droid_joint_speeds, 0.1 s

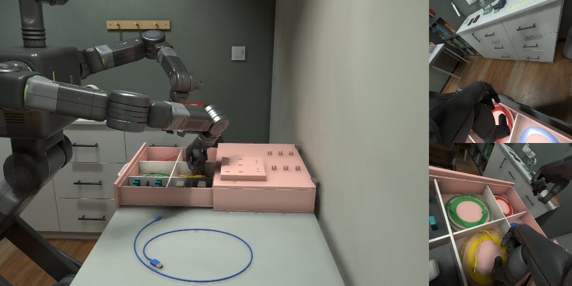R joints 83 7 -100 58 -59 70 98, 481 34 843, 4 -8 -100, -56 83 -9, 12, tips 18 28 107, 18 66 108, 7 43 74, -10 41 66, -22 39 59. L joints 109 39 -120 107 -72 91 23, 387 226 918, 16 -12 -98, 77 -60 20, 14, tips 17 -26 106, 17 -68 108, 6 -43 74, -10 -40 66, -21 -39 60. Torso joints 296. Base. Camera 598 -1118 1324, -4 95 -31, 100 5 0

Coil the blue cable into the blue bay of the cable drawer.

[0.26, 0.17, 0.00, 0.32, -0.05, 0.30, -0.20, 0.88, 0.000, 0.000, 0.000, 0.000, 0.000, 0.000, 0.000, 0.000, 0.000, 0.000, 0.000, 0.000, 0.006, -0.002, 0.014, -0.04, -0.17, 0.06, -0.05, 0.06, -0.02, 0.11, 0.85, 0.000, 0.000, 0.000, 0.000, 0.000, 0.000, 0.000, 0.000, 0.000, 0.000, 0.000, 0.000, 0.000, 0.000, 0.000, 0.000, 0.000, 0.000, 0.00]
